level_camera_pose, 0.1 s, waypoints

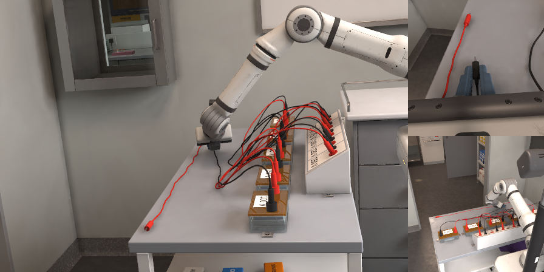R -13 493 1809, -6 57 82, 100 -1 8, 12. Camera 516, -2 25 97, 100 9 0
R497623702494557582600499508012

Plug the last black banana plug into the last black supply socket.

R499602699505565576600497496000
